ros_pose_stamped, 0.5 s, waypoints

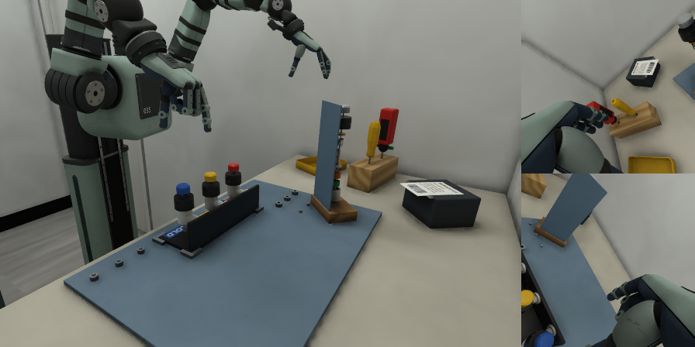R 422 -341 246, 0 0 -100, 100 -1 0, 49, tips 13 -3 105, 13 81 106, 5 36 62, -8 34 55. L 570 115 319, 0 0 -100, -100 0 0, 81, tips 13 10 103, 18 -89 104, 3 -89 105, -11 -90 102. Base. Camera 691 -817 352, -25 91 -34, 96 27 2
right_pose: {position: {x: 0.4224, y: -0.3414, z: 0.2463}, orientation: {x: -0.711, y: -0.703, z: -0.001, w: 0.001}}
right_gripper: {position: 0.0495}
right_thumb: {thumb_x: 0.0127, thumb_y: -0.0031, thumb_z: 0.1049}
right_index: {index_x: 0.0127, index_y: 0.0815, index_z: 0.1057}
right_middle: {middle_x: 0.0051, middle_y: 0.0364, middle_z: 0.0622}
right_ring: {ring_x: -0.0084, ring_y: 0.0338, ring_z: 0.0550}
left_pose: {position: {x: 0.5704, y: 0.1147, z: 0.3186}, orientation: {x: 0.707, y: -0.707, z: -0.001, w: 0.001}}
left_gripper: {position: 0.0806}
left_thumb: {thumb_x: 0.0126, thumb_y: 0.0103, thumb_z: 0.1033}
left_index: {index_x: 0.0178, index_y: -0.0890, index_z: 0.1043}
left_middle: {middle_x: 0.0033, middle_y: -0.0895, middle_z: 0.1053}
left_ring: {ring_x: -0.0106, ring_y: -0.0901, ring_z: 0.1021}
base: {forward: 0.0000, left: 0.0000, turn_left: 0.000}

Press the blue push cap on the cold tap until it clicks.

right_pose: {position: {x: 0.4303, y: -0.3435, z: 0.2606}, orientation: {x: -0.711, y: -0.703, z: -0.001, w: 0.001}}
right_gripper: {position: 0.0540}
right_thumb: {thumb_x: 0.0128, thumb_y: -0.0064, thumb_z: 0.1040}
right_index: {index_x: 0.0128, index_y: 0.0843, index_z: 0.1049}
right_middle: {middle_x: 0.0051, middle_y: 0.0364, middle_z: 0.0623}
right_ring: {ring_x: -0.0084, ring_y: 0.0338, ring_z: 0.0551}
left_pose: {position: {x: 0.5707, y: 0.1146, z: 0.3185}, orientation: {x: 0.707, y: -0.707, z: 0.000, w: 0.001}}
